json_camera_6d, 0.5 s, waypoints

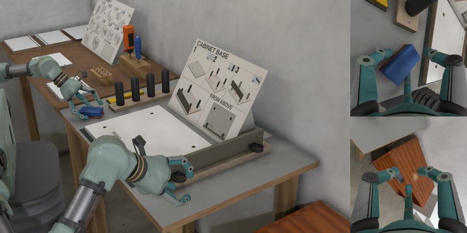R 15 162 1088, 63 34 70, 77 -12 -63, 46, tips 0 -31 147, 26 16 146, -26 15 146. L -328 -31 1848, 70 68 22, 69 -56 -45, 74, tips 0 45 147, 37 -26 147, -37 -25 147. Base. Camera 858, -3 -88 -47
{"right": {"position": [0.015, 0.162, 1.088], "rotation": [0.125, -0.933, 0.339, 0.770, -0.124, -0.626], "gripper": 0.046, "thumb": [0.000, -0.031, 0.147], "index": [0.026, 0.016, 0.146], "middle": [-0.026, 0.015, 0.146]}, "left": {"position": [-0.328, -0.031, 1.848], "rotation": [0.184, -0.470, 0.863, 0.690, -0.564, -0.454], "gripper": 0.074, "thumb": [0.000, 0.045, 0.147], "index": [0.037, -0.026, 0.147], "middle": [-0.037, -0.025, 0.147]}, "base": [0.000, 0.000, 0.000]}

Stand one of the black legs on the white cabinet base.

{"right": {"position": [0.015, 0.162, 1.088], "rotation": [0.125, -0.933, 0.339, 0.770, -0.124, -0.626], "gripper": 0.046, "thumb": [0.000, -0.031, 0.147], "index": [0.026, 0.016, 0.146], "middle": [-0.027, 0.016, 0.146]}, "left": {"position": [-0.331, -0.132, 1.795], "rotation": [0.184, -0.470, 0.863, 0.689, -0.565, -0.455], "gripper": 0.074, "thumb": [0.000, 0.045, 0.147], "index": [0.039, -0.022, 0.147], "middle": [-0.039, -0.023, 0.147]}, "base": [0.000, 0.000, 0.000]}
